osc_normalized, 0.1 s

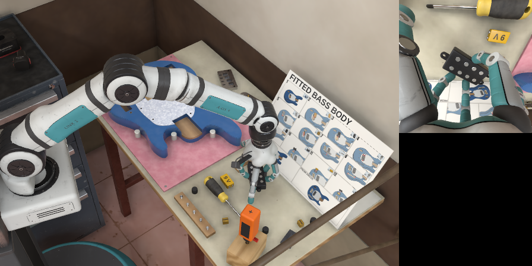R 705 -108 72, 1 -1 -100, 58 82 0, 158, tips 0 -115 130, 33 -12 148, 69 95 130, -17 25 147, -29 -9 147. Base. Camera 231 -989 1354, 21 64 -74, 94 -33 -2

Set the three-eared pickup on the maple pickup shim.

[-0.078, 0.128, 0.009, 0.003, -0.007, -0.076, -0.82, 0.000, 0.000, 0.000, 0.000, 0.000, 0.000, 0.000, 0.000, 0.000, 0.000, 0.000, 0.000, 0.000, 0.000, 0.000, 0.000, 0.000, 0.000]
